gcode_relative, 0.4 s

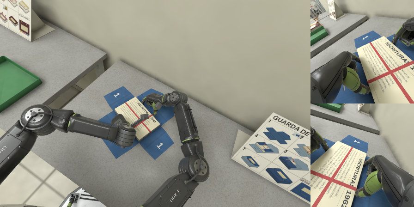R 583 -240 20, -20 21 -96, 71 70 1, 54, tips 10 0 124, 14 94 126, 6 44 73, -9 40 65, -22 39 59. L 467 -145 21, 21 -20 -96, -67 -74 1, 56, tips 11 1 124, 13 -97 125, 6 -44 73, -10 -41 65, -21 -39 59. Base. Camera 144 -224 751, 55 -6 -83, 11 -98 14

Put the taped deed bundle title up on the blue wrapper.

T1 G91 G1 X8.5 Y-11.5 Z8.0 A0.0 B0.0 C0.0 S56.4
T1 M100 (thumb) -0.2 -0.9 -0.2
T1 M100 (middle) 0.0 -0.1 1.6
T2 G91 G1 X-10.2 Y9.3 Z7.9 A0.5 B0.3 C0.0 S56.0
T2 M100 (index) 0.0 -1.1 0.0
T2 M100 (middle) 0.0 0.0 1.5
T2 M100 (little) -0.3 0.0 1.0
